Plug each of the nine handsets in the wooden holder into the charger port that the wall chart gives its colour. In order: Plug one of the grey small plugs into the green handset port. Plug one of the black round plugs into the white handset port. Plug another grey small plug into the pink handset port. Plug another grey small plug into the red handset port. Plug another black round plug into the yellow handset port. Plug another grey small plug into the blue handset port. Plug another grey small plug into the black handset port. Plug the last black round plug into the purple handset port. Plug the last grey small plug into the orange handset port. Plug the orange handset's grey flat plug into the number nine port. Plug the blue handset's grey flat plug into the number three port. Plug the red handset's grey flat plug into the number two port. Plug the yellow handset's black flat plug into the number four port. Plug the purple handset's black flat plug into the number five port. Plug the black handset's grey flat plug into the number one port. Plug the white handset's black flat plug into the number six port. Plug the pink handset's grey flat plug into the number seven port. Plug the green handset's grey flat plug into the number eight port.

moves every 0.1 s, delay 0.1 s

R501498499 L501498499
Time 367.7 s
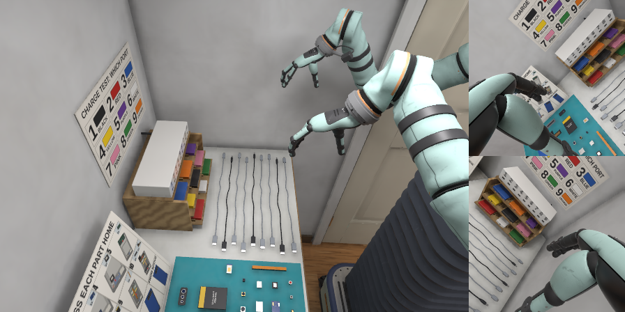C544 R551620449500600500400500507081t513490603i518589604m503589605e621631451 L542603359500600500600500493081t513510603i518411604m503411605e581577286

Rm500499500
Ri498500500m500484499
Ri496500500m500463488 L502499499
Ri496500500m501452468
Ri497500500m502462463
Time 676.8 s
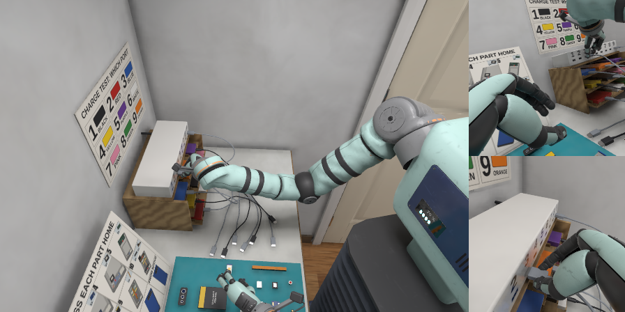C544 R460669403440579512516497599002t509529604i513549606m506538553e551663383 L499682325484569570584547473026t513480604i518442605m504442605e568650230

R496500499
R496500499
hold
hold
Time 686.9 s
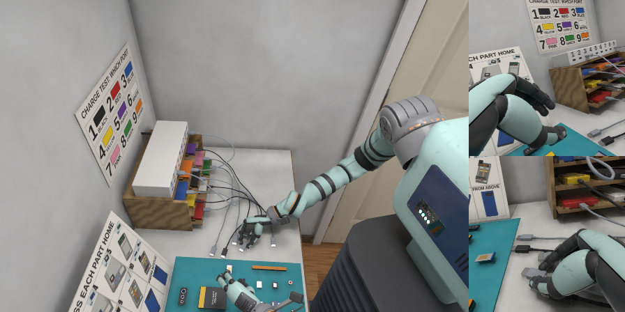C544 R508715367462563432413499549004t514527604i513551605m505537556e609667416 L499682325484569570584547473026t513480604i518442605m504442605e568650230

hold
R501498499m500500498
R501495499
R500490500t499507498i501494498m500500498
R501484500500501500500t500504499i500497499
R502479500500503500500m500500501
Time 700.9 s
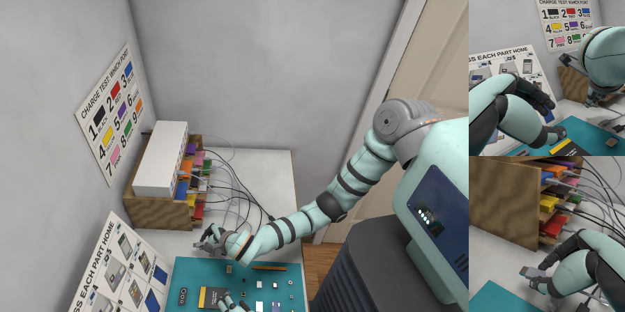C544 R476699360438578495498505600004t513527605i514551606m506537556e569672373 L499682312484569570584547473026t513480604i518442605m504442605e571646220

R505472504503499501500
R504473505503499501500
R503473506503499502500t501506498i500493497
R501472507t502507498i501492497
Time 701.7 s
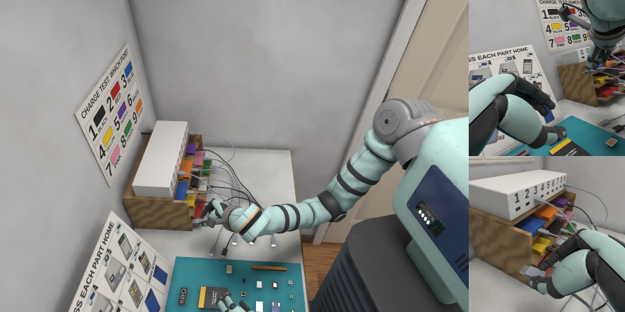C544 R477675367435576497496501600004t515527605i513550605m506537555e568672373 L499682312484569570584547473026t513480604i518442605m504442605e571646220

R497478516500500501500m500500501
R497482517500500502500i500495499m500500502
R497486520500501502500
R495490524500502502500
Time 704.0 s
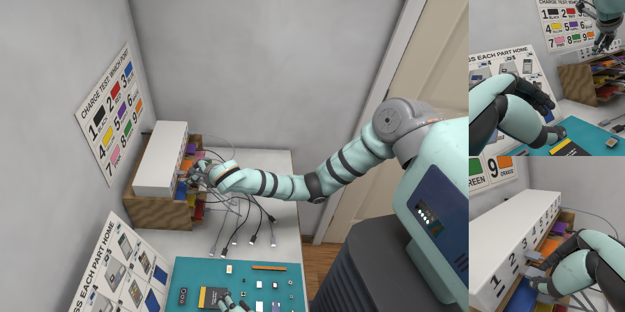C544 R464668395431572501507506600004t514527605i513551606m506537557e559667386 L499682312484569570584547473026t513480604i518442605m504442605e571646220

R497498499501500496500
R497498500501500496500
R498499500501499497500
R499499500501499498500
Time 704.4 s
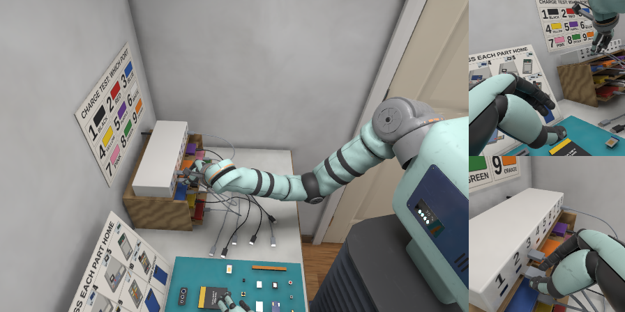C544 R463668395435576502507503600004t514527605i513551606m506537557e556666385 L499682312484569570584547473026t513480604i518442605m504442605e571646220

R501498500
hold
hold
hold
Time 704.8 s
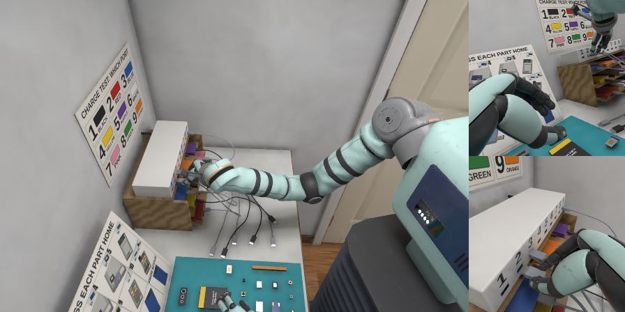C544 R463668395436577502506503600004t514527605i513551606m506537557e556666385 L499682312484569570584547473026t513480604i518442605m504442605e571646220

R500499500500501500500
R500499500501502499500
R499498500501502499500
R499498500
R499498500
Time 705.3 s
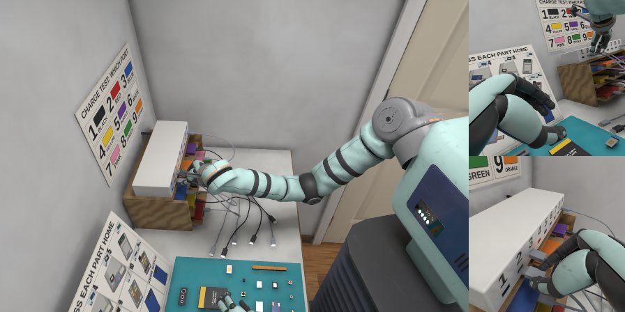C544 R462669395437577504508502600004t514527605i513551606m506537557e554665384 L499682312484569570584547473026t513480604i518442605m504442605e571646220

R499498500
R499499500
R498499500
hold
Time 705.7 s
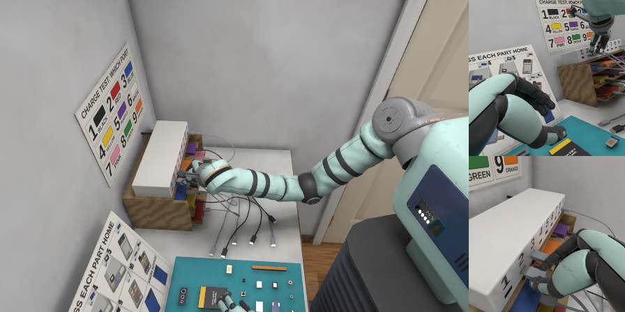C544 R461669395437577504509502600004t513527605i513551606m506537557e554665383 L499682312484569570584547473026t513480604i518442605m504442605e571646220

R499498500i501493498
Rt501506499
R500499500i501492497m500500499
R501499500t501508498i501491497
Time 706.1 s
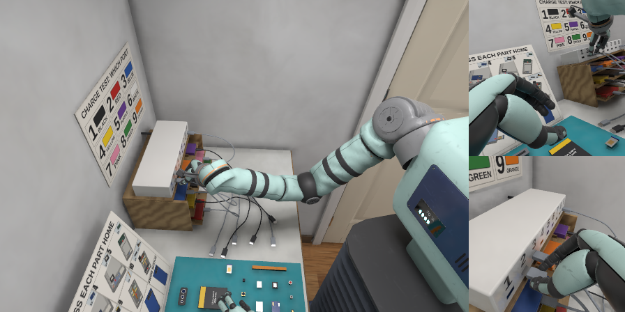C544 R461668395437577504509502600004t512527605i513551606m506537557e554664383 L499682312484569570584547473026t513480604i518442605m504442605e571646220

Rm500500498
Ri501492498
hold
hold
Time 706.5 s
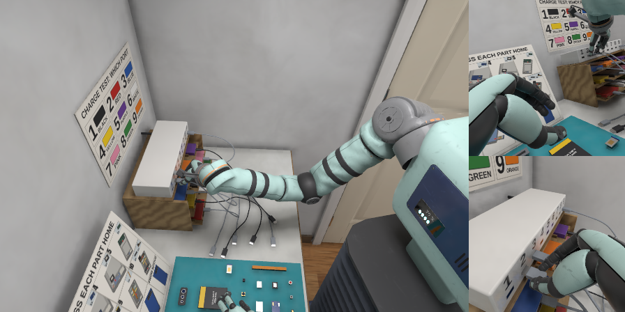C544 R461668395437577504508502600004t513527605i513550606m506537555e554665383 L499682312484569570584547473026t513480604i518442605m504442605e571646220

hold
R500499500t502511497i502489496
Rt503515495i503485494m500500499
Rt503517494i503483493
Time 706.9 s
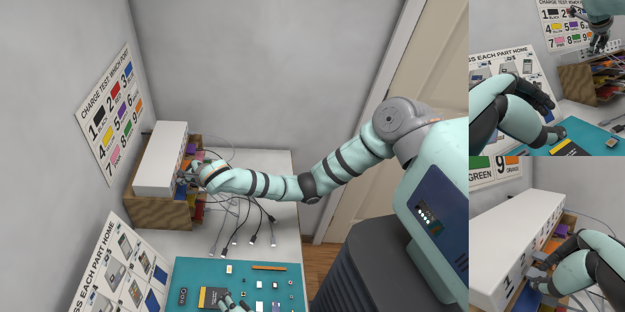C544 R461668395437577504508502600004t513527605i513550606m506537555e554664383 L499682312484569570584547473026t513480604i518442605m504442605e571646220

Rt503520492i504481491m500500498
Rt503523490i504478489
Rt503526489i505475488
Rt504528487i506473486
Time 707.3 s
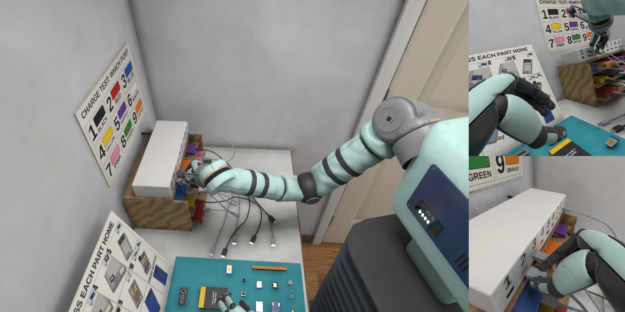C544 R461669395437577504508502600003t513528604i513549605m506537553e554664383 L499682312484569570584547473026t513480604i518442605m504442605e571646220

Rt504531485i506471483
hold
R499499500499500500500
R498499500
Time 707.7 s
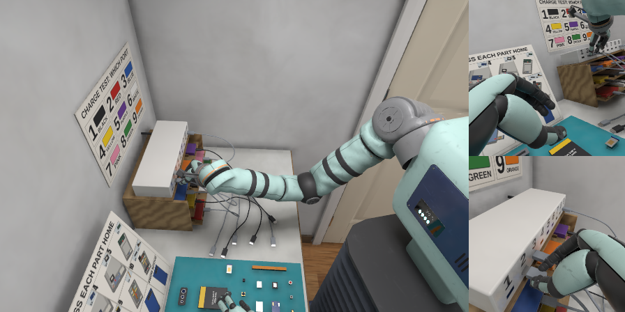C544 R461669395437577504509502600003t513528605i513549605m506537553e553664383 L499682312484569570584547473026t513480604i518442605m504442605e571646220

R497499500499500500500
R497499500498500500500
R497499500498500500500
R497500500
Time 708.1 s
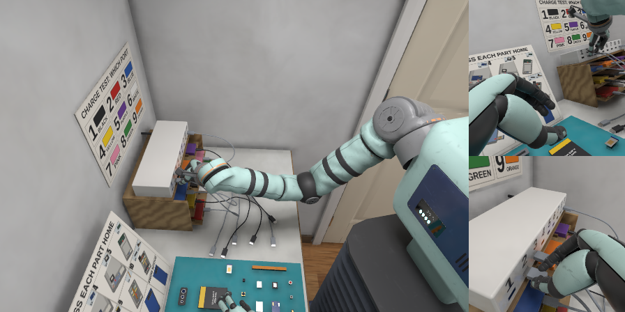C544 R460668395437578502509504600002t512528604i513549605m506537553e553664383 L499682312484569570584547473026t513480604i518442605m504442605e571646220

R497500500499500500500
R496499500t507531485
hold
hold
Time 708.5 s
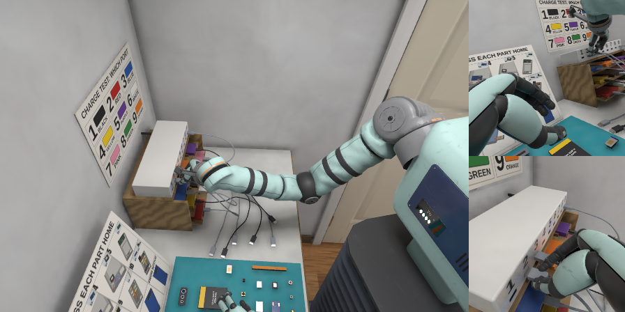C544 R460668396437578502509505599002t510528604i513549605m506537553e552663383 L499682312484569570584547473026t513480604i518442605m504442605e571646220

R496500499
R495500499
Rt509531485i506471484
hold
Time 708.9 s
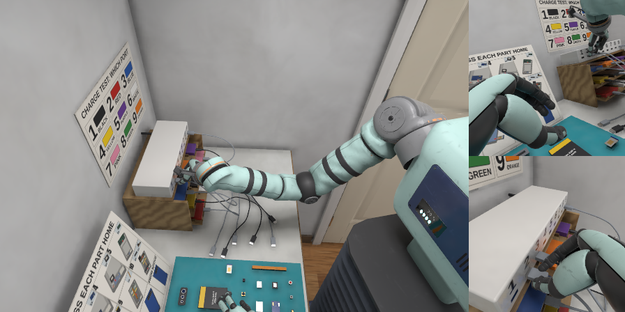C544 R459668395437578502509505599002t511528604i513549605m506537553e552663383 L499682312484569570584547473026t513480604i518442605m504442605e571646220

R497499499
R497499500
hold
R496500500
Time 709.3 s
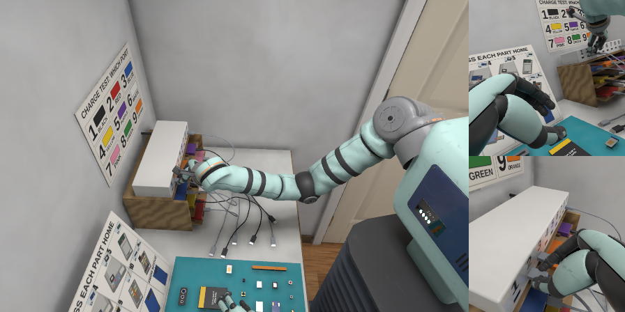C544 R459668395437578502509505599002t512528604i513549605m506537553e551663383 L499682312484569570584547473026t513480604i518442605m504442605e571646220

hold
hold
hold
R498500500500499500500t509525488i505476488
R500500500500498500500t509521491i504480491
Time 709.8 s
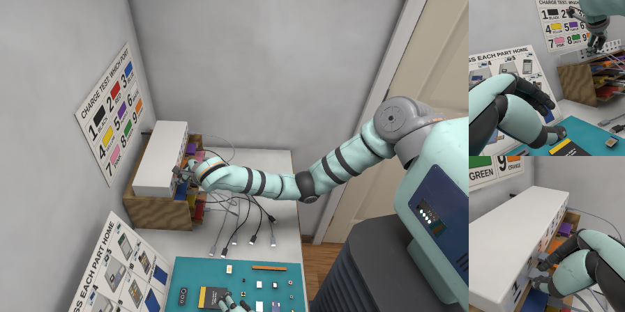C544 R459668395437578501509505599002t511528604i513549605m506537553e551663383 L499682312484569570584547473026t513480604i518442605m504442605e571646220

R501500500t508518493i503483493
R501499500500498501500t506516494i502485494
R502499500t505515495i502487495
R503499500t505513496i502488496
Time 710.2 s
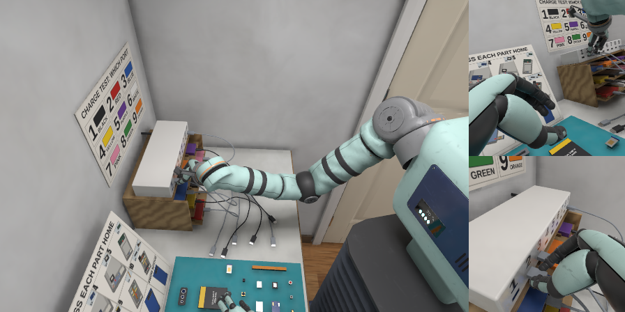C544 R459669395437578500506505600003t514528604i513550605m506537553e553664384 L499682312484569570584547473026t513480604i518442605m504442605e571646220

R503499500t504512496
R503499500i502489496
Rt502511497
hold
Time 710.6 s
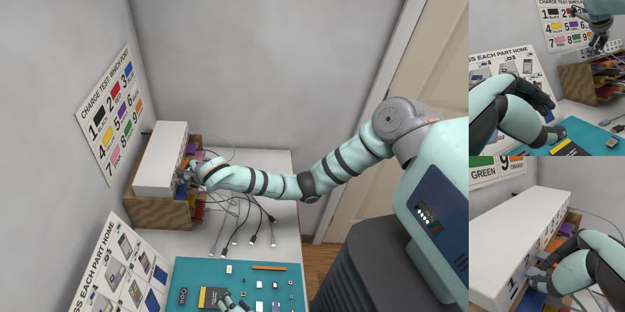C544 R460669395437577500506505600004t516527605i513550605m506537553e553664384 L499682312484569570584547473026t513480604i518442605m504442605e571646220

Ri501490497
hold
R502498499t501508498i501493498
R501497499t500503499i500497499
R500497499t500499500i501500500
Rt500498500i500501500
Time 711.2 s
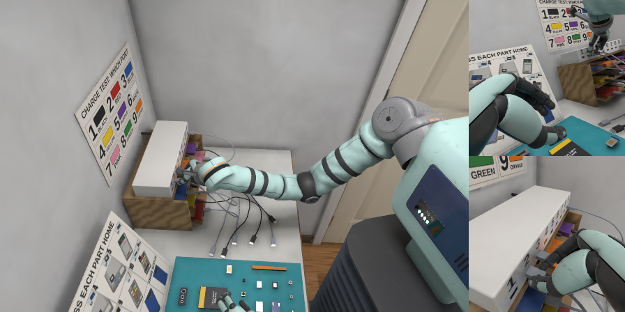C544 R459669395437577500506505600005t515526605i513552606m506537553e553664384 L499682312484569570584547473026t513480604i518442605m504442605e571646220

hold
Rt501498500i500500499
hold
R501498500t500499500
R502495500
R504492500
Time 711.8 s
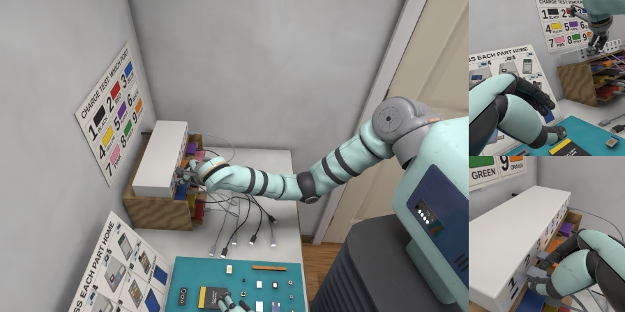C544 R460668395437577500506505600008t516524605i513553605m506537553e553664384 L499682312484569570584547473026t513480604i518442605m504442605e571646220

R507487500
R510483499i500501500m500500502
R516480498500497500500t498500500m500500505
R523480498499494500500t498499500i500502501m500499504e511507501
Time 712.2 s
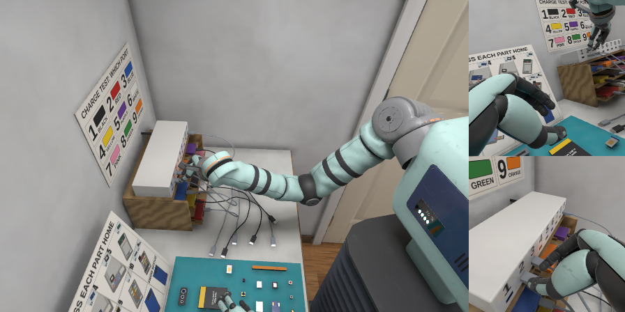C544 R464662395437577498504505600008t515524605i513553605m506537555e554665382 L499682312484569570584547473026t513480604i518442605m504442605e571646220

R532482497499491501500m500498504e519511503
R539485495499489501500t498499500i499501500m499498504e526513508
R542491493499487501500e531513519
R541498492499485502500e535511530
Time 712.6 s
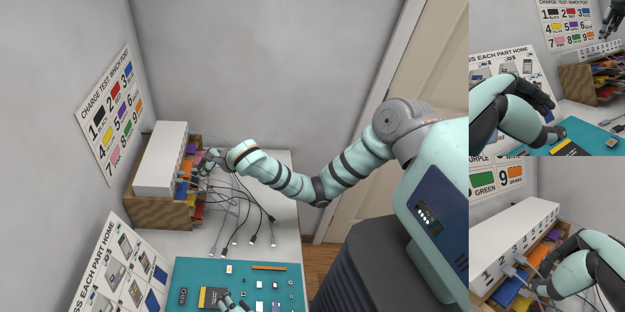C544 R479656392436576487488507599008t513524605i513554605m505535560e565670386 L499682312484569570584547473026t513480604i518442605m504442605e571646220

R540504492498483502500m500501501e540510531
R540508492498482501500m500501501e545508528
R539511491498482501500m500501501e549503530
R538514490498482501500m500501501e552497535
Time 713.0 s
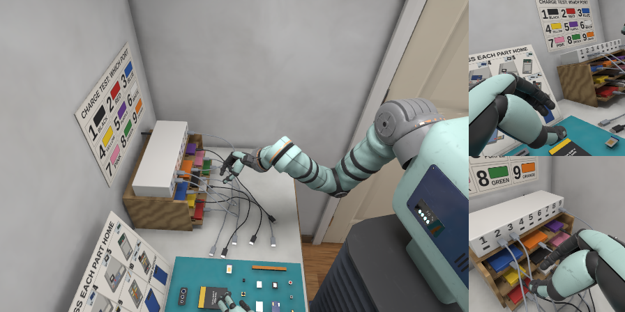C544 R497659387440574469463508592009t513524605i513555605m505536561e585674399 L499682312484569570584547473026t513480604i518442605m504442605e571646220

R536517490498482501500m500501501e553491538
R532520491498482502500m500501501e551485539
R526521491498482502500e545480537
R520523491498482501500m500500501e537477534
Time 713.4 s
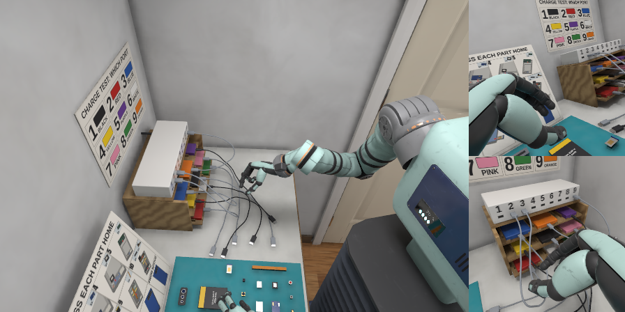C544 R510667383448571453440508579010t512524605i513555605m505537562e607668414 L499682312484569570584547473026t513480604i518442605m504442605e571646220

R515526492498483501500e528477529
R510530492498485502500e520480523
R508536492498485502500
R507541492498485501500
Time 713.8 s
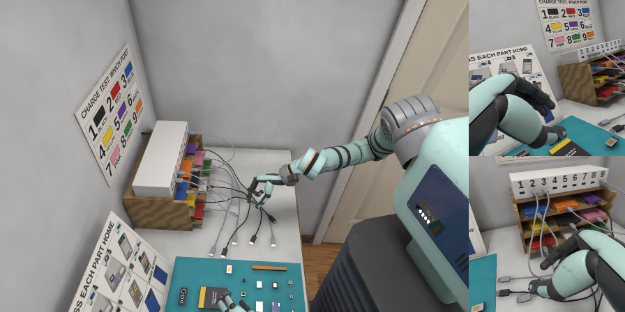C544 R515681378459569441423508563009t512524605i513555605m505536562e616660424 L499682312484569570584547473026t513480604i518442605m504442605e571646220

R506544492498486501500
R505544493499486502500
R503540493499489501500
R501534494499493501500
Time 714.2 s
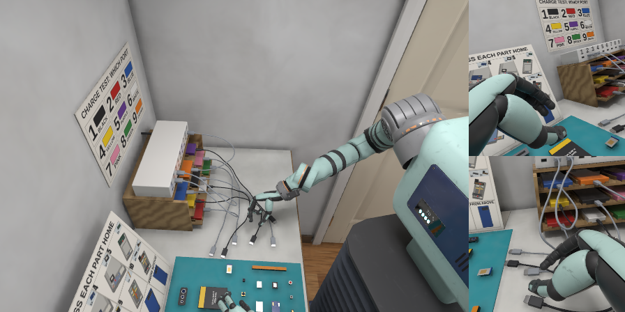C544 R517700375470567433412507547009t512524605i513555605m505536562e615657428 L499682312484569570584547473026t513480604i518442605m504442605e571646220

R500527495
R500520496500498500500
R500513497
R501507498
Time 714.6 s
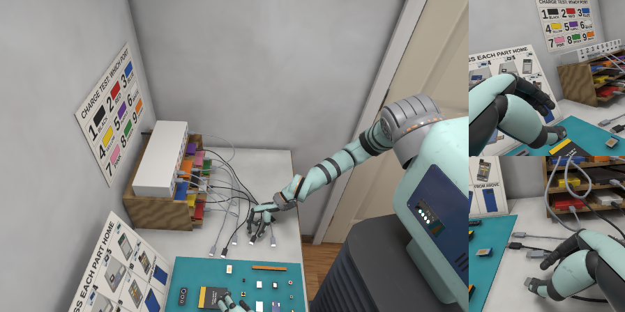C544 R516710373472567431410507543009t512524605i513555605m505536562e613660426 L499682312484569570584547473026t513480604i518442605m504442605e571646220

R501503499
hold
hold
hold
R501499500500501500500t500498500i500502500
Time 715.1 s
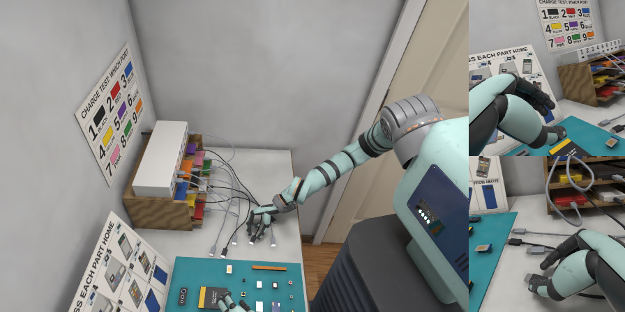C544 R516711373472567431410507543009t512524605i513555605m505536562e613660425 L499682312484569570584547473026t513480604i518442605m504442605e571646220

R501500500499501500500
R501501500498501500500
R501502501497501500500
R501503501498501500500
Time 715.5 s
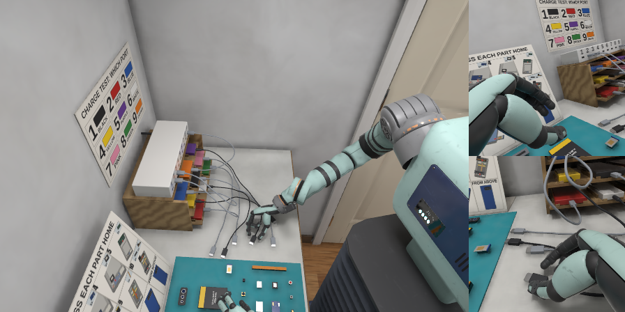C544 R516712373471565430411509545012t512522605i513556605m505536563e613660424 L499682312484569570584547473026t513480604i518442605m504442605e571646220

R501503500
R501503500
R501502500
R501502500
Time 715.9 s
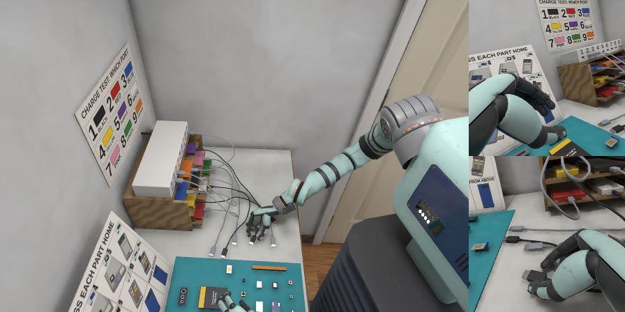C544 R516714373471564429411509545012t512522605i513557605m505536563e613661424 L499682312484569570584547473026t513480604i518442605m504442605e571646220

R501502500
R501502499
R501502499
R501498500
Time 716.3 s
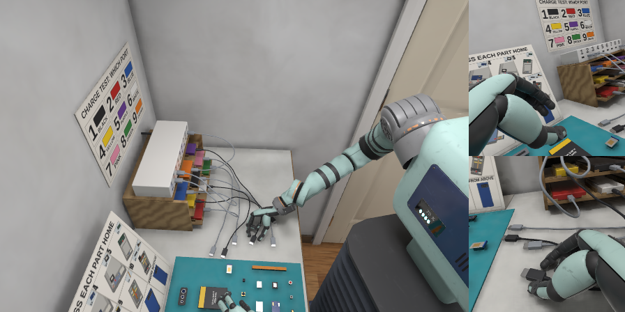C544 R516714373470564429411508545012t512522605i513556605m505536563e613661423 L499682312484569570584547473026t513480604i518442605m504442605e571646221

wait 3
R501499499
hold
Rt501506499i500497500
Rt500507499i500496500
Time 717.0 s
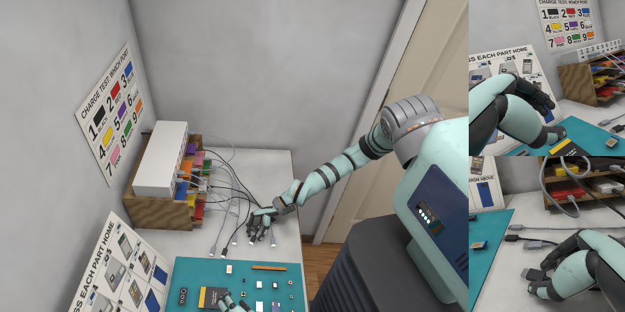C544 R516714373471564429411509545012t512522605i513556605m505536563e613661423 L499682312484569570584547473026t513480604i518442605m504442605e571646220

Rt500506500
Rt500504500i500495500
Rt500503500i500495500
Rt500501500i500499500
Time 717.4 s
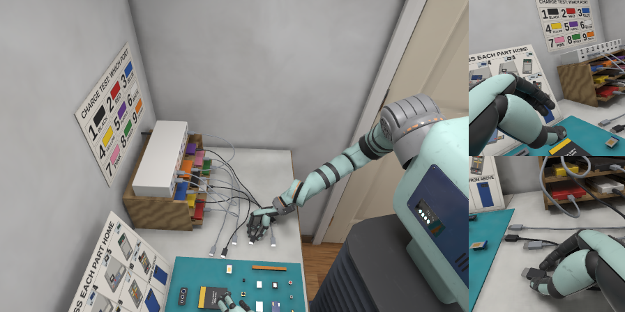C544 R516714373471564429411509545004t513527605i513553606m505536563e613661423 L499682312484569570584547473026t513480604i518442605m504442605e571646220

Rt501505498i501495498m500500499
R501500499t501509497i501492497m500500497
Rt501508497
Rt500506498i501494498m500500497
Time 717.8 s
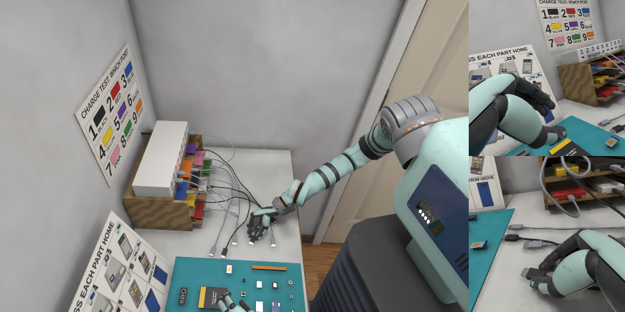C544 R516714373471564429411509545003t513529604i513552605m505537561e613661423 L499682312484569570584547473026t513480604i518442605m504442605e571646220

Rt500507498i501493498m500500497
hold
R501500500t500508498i501492498m500500497
hold
Rm500500497
Ri501492497
hold
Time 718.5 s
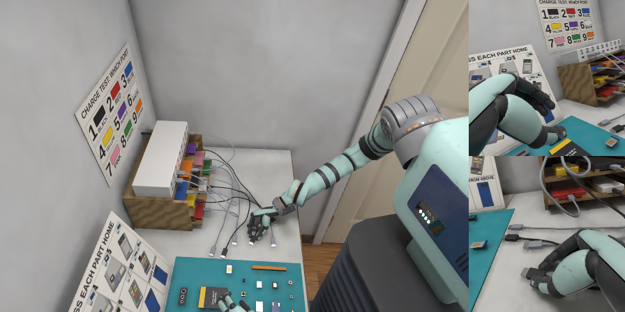C544 R516714373471564429411509545003t513528604i514551605m505537555e613661423 L499682312484569570584547473026t513480604i518442605m504442605e571646220

Rm500501498
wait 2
R501498500
R501496500
R501492500
